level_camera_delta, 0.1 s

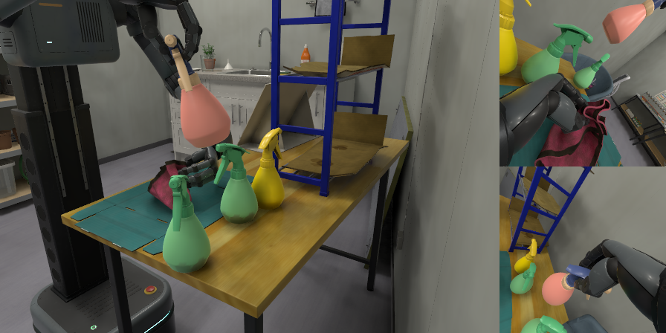R -122 19 637, 27 96 7, 94 -27 21, 11, tips 16 31 124, 25 59 124, 6 58 124, -13 56 121. L -177 317 835, -76 22 -61, -64 -13 76, 1, tips 13 -30 123, 23 -47 123, 6 -48 125, -12 -45 120. Base. Camera 413, 0 34 94, 100 1 0

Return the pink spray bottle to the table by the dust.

R539518491499501474489t503535484i498479491m500491496r500493497 L500500500500500500499t505485496i499509496m500506497r500500500 B500500500
